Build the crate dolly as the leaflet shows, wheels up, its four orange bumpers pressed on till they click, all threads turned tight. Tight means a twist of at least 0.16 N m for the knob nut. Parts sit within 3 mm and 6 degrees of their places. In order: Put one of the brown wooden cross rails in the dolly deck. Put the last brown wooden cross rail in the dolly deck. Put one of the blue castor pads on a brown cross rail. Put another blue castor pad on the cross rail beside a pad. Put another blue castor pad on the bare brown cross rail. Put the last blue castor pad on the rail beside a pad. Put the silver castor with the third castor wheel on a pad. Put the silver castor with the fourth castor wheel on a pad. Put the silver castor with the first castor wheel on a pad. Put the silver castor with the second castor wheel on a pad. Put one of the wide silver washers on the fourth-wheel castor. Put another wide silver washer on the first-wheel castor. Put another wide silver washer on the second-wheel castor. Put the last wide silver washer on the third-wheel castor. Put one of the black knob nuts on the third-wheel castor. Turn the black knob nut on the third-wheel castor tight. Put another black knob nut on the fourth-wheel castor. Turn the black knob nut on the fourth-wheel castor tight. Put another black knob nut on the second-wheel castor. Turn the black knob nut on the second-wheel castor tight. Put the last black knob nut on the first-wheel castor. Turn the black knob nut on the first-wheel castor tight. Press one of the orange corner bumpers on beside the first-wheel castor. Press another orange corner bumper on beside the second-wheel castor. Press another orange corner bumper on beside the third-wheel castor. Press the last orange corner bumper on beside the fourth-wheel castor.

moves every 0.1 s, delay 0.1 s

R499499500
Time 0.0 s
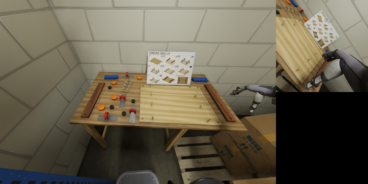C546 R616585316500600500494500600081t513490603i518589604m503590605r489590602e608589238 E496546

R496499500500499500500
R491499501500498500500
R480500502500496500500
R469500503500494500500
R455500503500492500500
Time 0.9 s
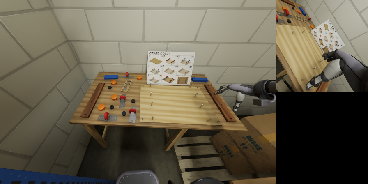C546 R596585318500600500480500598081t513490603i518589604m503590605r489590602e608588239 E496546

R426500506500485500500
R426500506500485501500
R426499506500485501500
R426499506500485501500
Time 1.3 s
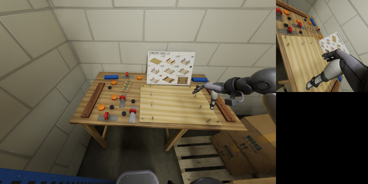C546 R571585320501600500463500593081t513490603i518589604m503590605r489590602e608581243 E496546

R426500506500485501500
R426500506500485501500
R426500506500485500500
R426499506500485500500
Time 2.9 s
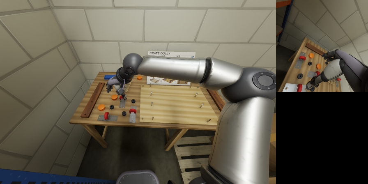C546 R470585328500600499411501546081t513490603i518589604m503590605r489590602e561540292 E496546

R429500505500486500500
R435500504500487501500
R444500503500489501500
R458499502501492501500
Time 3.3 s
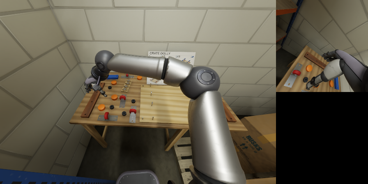C546 R446585330501600499405501530081t513490603i518589604m503590605r489590602e538544299 E496546

R471499501501494501500
R484499500
hold
hold
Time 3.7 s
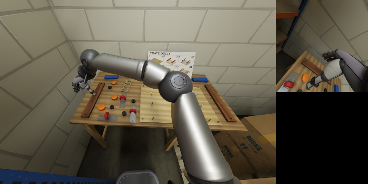C546 R434585331500600500402500522081t513490603i518589604m503590605r489590602e525548299 E496546

R500499500
hold
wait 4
R500498499
hold
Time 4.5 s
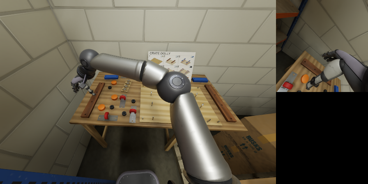C546 R433585331500600500402500522081t513490603i518589604m503590605r489590602e525548299 E496546

hold
hold
hold
B504500501
B513500505
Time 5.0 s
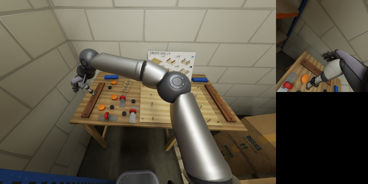C546 R433585331500600500402500522081t513490603i518589604m503590605r489590602e525548299 E496546

B527500510
R499502503 B540501514
B551501518
B559501521
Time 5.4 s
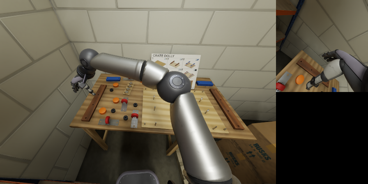C546 R433585331500600500402500522081t513490603i518589604m503590605r489590602e525548298 E496546

B563501523
B564502523
B562502522
B557501520
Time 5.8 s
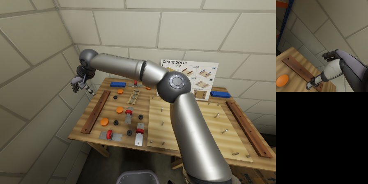C546 R433585331500600500402500522081t513490603i518589604m503590605r489590602e525548295 E496546

B548501518
B538501514
B525501509
B512500504
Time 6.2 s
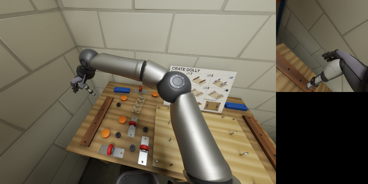C546 R433585330500600500402500522081t513490603i518589604m503590605r489590602e525547297 E496546

hold
hold
hold
hold
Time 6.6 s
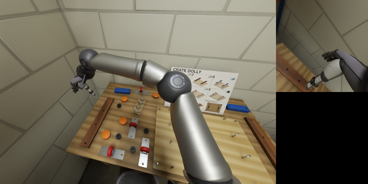C546 R433585331500600500402500522081t513490603i518589604m503590605r489590602e525547300 E496546

hold
hold
hold
R500502499t500502501i500498501m500498500r500498500
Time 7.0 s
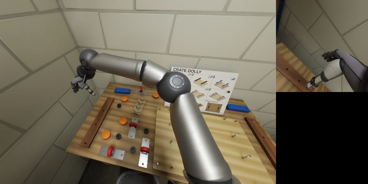C546 R433585331500600500402500522081t513490603i518589604m503590605r489590602e525548299 E496546

R500506499t500505501i500495501m500495500r500495500
R500515500t500504501
R500523500t500504500i500496500m500495500r500495500
R499532501t500511502i500495501m500498500
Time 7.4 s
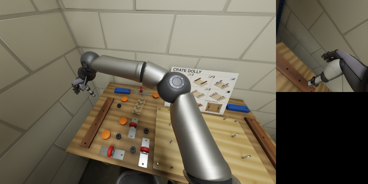C546 R433588331500600500402500522078t513494604i518584605m503585605r490585602e525548300 E496546

R499538501t500502500i500499500m500498500
R499541501
R499542501e500518507
R499542501e499520507
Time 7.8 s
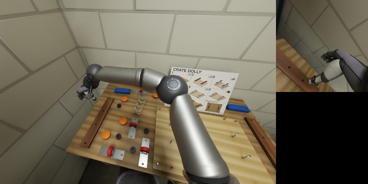C546 R433602332500600500402500522073t513497605i518582605m503583605r490583602e525552301 E496546

R499543501
R499543501
R499542501
R500542501
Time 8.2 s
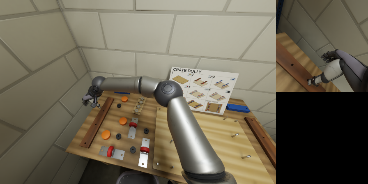C546 R433617332500600500402500522074t513496604i518583605m503583605r490583602e525559304 E496546

R500542501
R500542501e495522503
R499542500e493525503
R500539500e496524502
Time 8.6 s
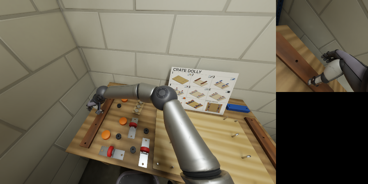C546 R433632333500600500402500522074t513496604i518583605m503583605r490583602e523566305 E496546

R500534500
R500525499
R499517499
hold
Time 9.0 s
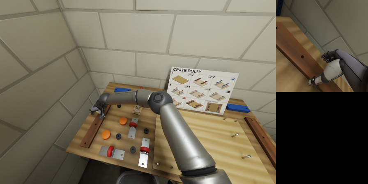C546 R433643333500600500402500522074t513496604i518583605m503583605r490583602e521573305 E496546

hold
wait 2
R500501499
R501503499
R501505499
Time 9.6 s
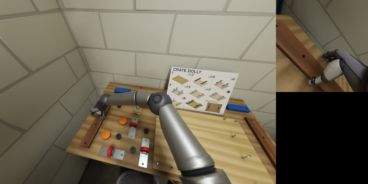C546 R433644333500600500402500522074t513496604i518583605m503583605r490583602e521575305 E496546

R500506499
R500506499
R500506499
R500506499
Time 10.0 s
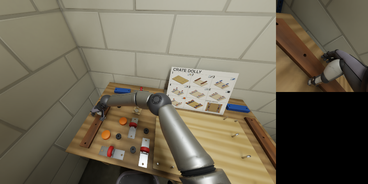C546 R433647333500600500402500522074t513496604i518583605m503583605r490583602e521576305 E496546

R500506499
R500507499
R500507500
R500507500
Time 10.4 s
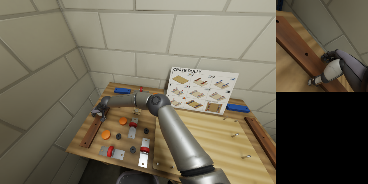C546 R433649333500600500402500522074t513496604i518583605m503583605r490583602e520577305 E496546

R500506500
R500506499
R500506499
R499506499
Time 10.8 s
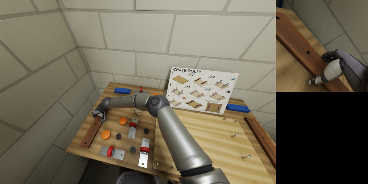C546 R433651333500600500402500522074t513496604i518583605m503583605r490583602e520579305 E496546

R500499499
R500499499
hold
hold
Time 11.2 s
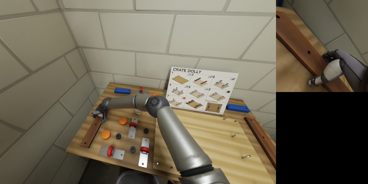C546 R433652333499600500402499522074t513496604i518583605m503583605r490583602e520579305 E496546

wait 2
R500497499500500499500
R500494499t500505500i500496500m500496500r500496500
Ri500495500m500495500r500495500
Rt500505500i500495500m500495500r500495500
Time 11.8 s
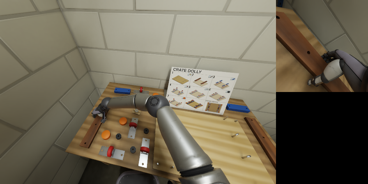C546 R433651333500600500402500522072t513497604i518582605m503582605r490582602e519578305 E496546

Rt500505500i500496500m500495500r500495500
Rt500505500i500495500m500495500r500495500
Rt500505500i500495500m500495500r500495500
Rt500505500i500495500m500495500r500495500
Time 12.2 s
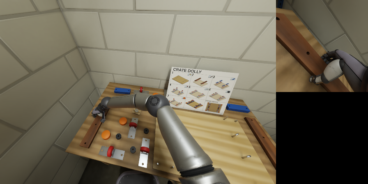C546 R433651333500600500402500522059t513504604i518575605m503576605r490576602e519578305 E496546

Rt500505500i500495500m500495500r500495500
Rt500501500i500499500m500499500r500495500
Rt500510500i500496500m500498500r500499500
Rt501520498i500491499m500496499r500498500
Rt501527496i500487499m500494499r500497500
hold
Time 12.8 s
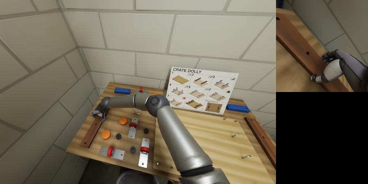C546 R433651333500600500402500522051t513507605i518571605m503572605r490572602e519578305 E496546

Rt501526496i500485499m500492499
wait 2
R504494498t501526495
R511488496
R522475494
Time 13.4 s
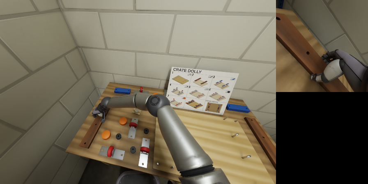C546 R434650332501600500402501522051t513508605i518571605m503571605r489571602e520577305 E496546

R534464491500499500500
R548454488
R559452486e563457496
R567457484e570462490
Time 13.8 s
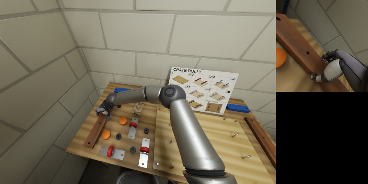C546 R446638330500600500402500521050t513508605i518571606m503572605r489572602e531566306 E496546

R570466483e572473485
R571479482e571483481
R570489482500499500500
R570495482
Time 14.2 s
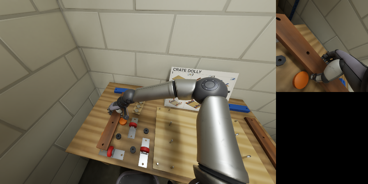C546 R470628325500600501402500521050t513508605i518571606m503572605r489572602e555555302 E496546

R571498482
R571499482
R571499482499499499500e565519455
R570499482e563526448
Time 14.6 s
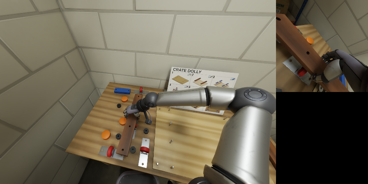C546 R494627319500600501402499520050t514508605i518571606m503572605r489572602e578555291 E496546

R570499482
R570499483t499525495i499485498
R570499483
R569500483500499499500
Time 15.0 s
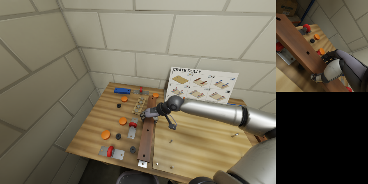C546 R519627313500600500402500520050t513508605i518571605m503572605r489572602e598564272 E496546

R567500483
R559500485
R549500488499499500500
R535499491
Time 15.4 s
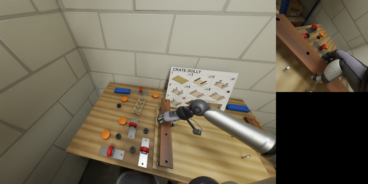C546 R541627308500600501402500519051t512508604i517571605m503571605r489572602e608579249 E496546

R523499494
R512499497
hold
R501499500500500499500
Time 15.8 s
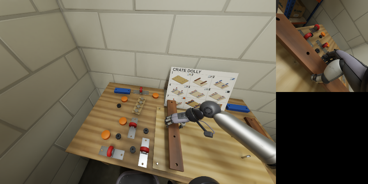C546 R549627306499600500402499518051t512508604i517571605m503571605r489572602e608585241 E496546

hold
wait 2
Rt502526496
hold
hold
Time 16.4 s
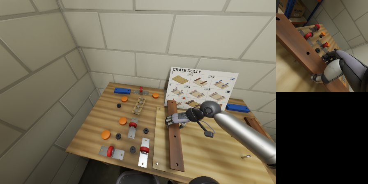C546 R549627306500600500402500518051t512508604i517571605m503571605r489572602e608585240 E496546

hold
hold
R498499500
hold
hold
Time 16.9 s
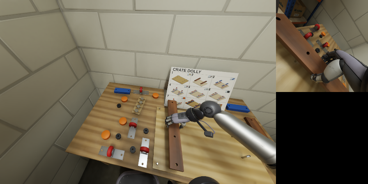C546 R549627306500600500402500518051t513508605i517571605m503571605r489571602e608585240 E496546

R499499500
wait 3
R499499499
R499501499
R499503499
R499504499
R499505500
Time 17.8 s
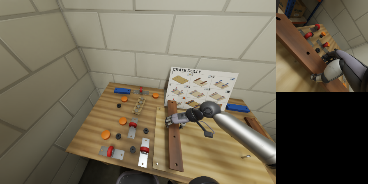C546 R549628306500600500402500518051t513508605i517571605m503571605r489571602e608585240 E496546

R499505500
R499505500t500526495
R499505500
R499505500
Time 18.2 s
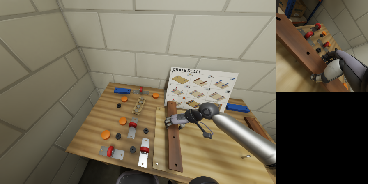C546 R549630306500600500402500518051t513508605i517571605m503571605r489571602e608585240 E496546

R499505500
R499505500
R499505500
R499505500
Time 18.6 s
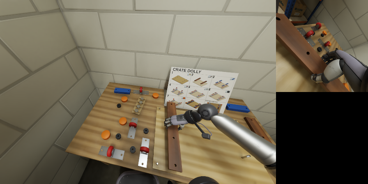C546 R549632306500600500402500518050t513508605i517571605m503571605r489571602e608585240 E496546

R499505499
R499506499
R499506499
R499505500
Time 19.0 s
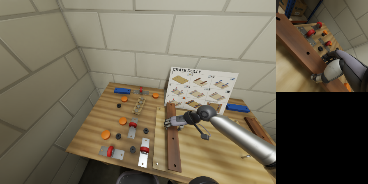C546 R549634306500600500402500518050t513508605i517571605m503571605r489571602e608585240 E496546

R499505500
R499505500
R499505500
R499505500
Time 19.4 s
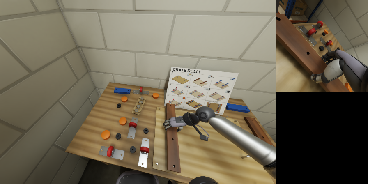C546 R549637306500600500402500518050t513508605i517571605m503571605r489571602e608585241 E496546

R499505500
R499505500
R499505500
R499505500
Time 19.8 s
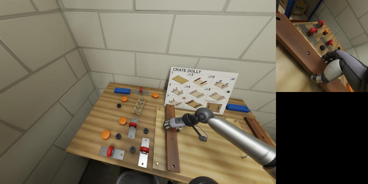C546 R549639306500600500402500518050t513508605i517571605m503571605r489571602e608585241 E496546

R499505500
R499505500
R499505500
R499506500
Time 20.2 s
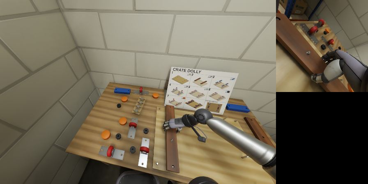C546 R549641306500600500402500518050t513508605i517571605m503571605r489571602e608585242 E496546

R499505500
R499505500
R499505500
R499506500
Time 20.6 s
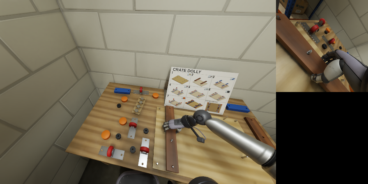C546 R549643306500600500402500518050t513508605i517571605m503571605r489571602e608584242 E496546

R499506500
R499505500
R499505500
R499505500
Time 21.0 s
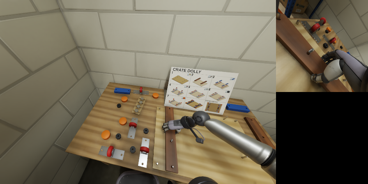C546 R549646306500600500402500518050t513508605i517571605m503571605r489571602e608584243 E496546

R499504500
hold
hold
hold
